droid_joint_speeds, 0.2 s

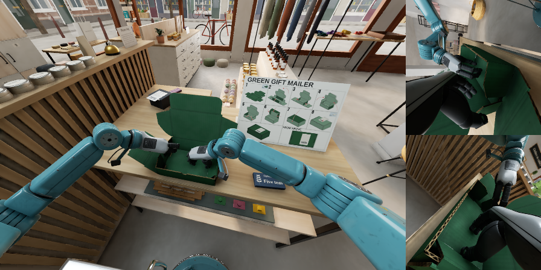R joints 63 15 -71 95 52 -61 -9, 474 65 838, 18 -2 -98, 20 98 2, 41, tips 15 18 124, 21 74 125, 4 75 125. L joints 27 48 -21 117 71 -58 -74, 505 209 892, 65 -5 -76, 6 100 -1, 51, tips 15 -14 125, 21 -79 125, 4 -80 126. Torso joints 269. Base. Head 8 45. Camera 161 10 1327, 70 10 -70, 14 -99 0

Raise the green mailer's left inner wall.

[0.00, 0.00, 0.00, 0.00, 0.00, 0.00, 0.00, 0.57, 0.000, 0.000, 0.000, 0.001, 0.005, 0.000, 0.000, 0.000, 0.000, 0.40, 0.07, 0.02, -0.07, 0.40, -0.61, 0.61, 0.46, 0.000, 0.000, 0.000, 0.000, 0.000, 0.000, 0.000, 0.000, 0.000, 0.000, 0.000, 0.000, 0.00, 0.00, 0.00]
